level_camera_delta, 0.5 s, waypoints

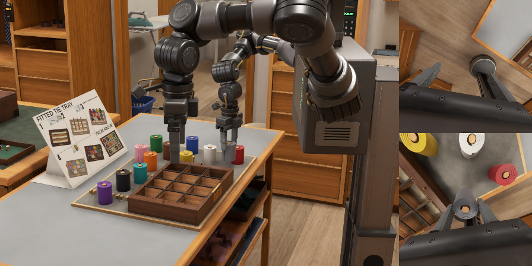R 116 762 2008, 0 100 0, 63 0 77, 54. L -46 449 1162, 0 100 0, 6 0 100, 110. Base. Camera 894, 0 34 94, 100 0 0

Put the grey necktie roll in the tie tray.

R453489394500500499490 L499501499500500500500 B500500500
